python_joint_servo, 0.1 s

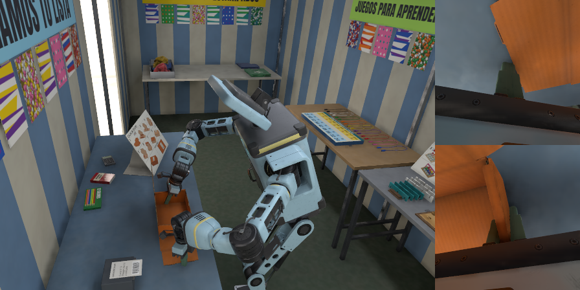R joints 96 33 -99 103 -132 70 -103, 520 -130 19, 38 1 -93, 7 -100 1, 9. L joints 92 52 -93 104 71 -79 25, 455 285 13, -1 6 -100, -51 -86 -5, 0. Torso joints 437. Base. Camera 509 1204 1041, -16 -87 -46, -99 17 4
right.servo_j([1.667, 0.576, -1.733, 1.802, -2.302, 1.219, -1.801])
right.gripper.move(0.009)
left.servo_j([1.609, 0.907, -1.615, 1.820, 1.235, -1.370, 0.428])
left.gripper.move(0.000)
torso.move(0.437)
base.move(0.000, 0.000, 0.000)

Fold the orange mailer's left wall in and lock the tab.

right.servo_j([1.655, 0.564, -1.750, 1.789, -2.351, 1.222, -1.778])
right.gripper.move(0.001)
left.servo_j([1.616, 0.900, -1.609, 1.829, 1.241, -1.376, 0.432])
